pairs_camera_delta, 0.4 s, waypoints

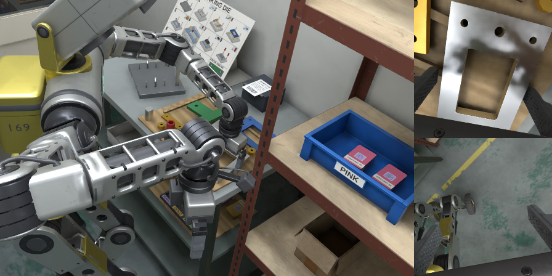R -29 165 839, -10 76 65, 16 65 -74, 110. L 49 67 1413, -14 71 68, 75 53 -39, 110. Base. Camera 985, 10 -76 -65

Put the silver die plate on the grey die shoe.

R: position x=+0 y=+0 z=+0 | L: position x=+0 y=+0 z=-1 rotation rx=+0.0 ry=+0.1 rz=+0.0 grip=-40 | base forward=+0 left=+0 turn_left=+0.0
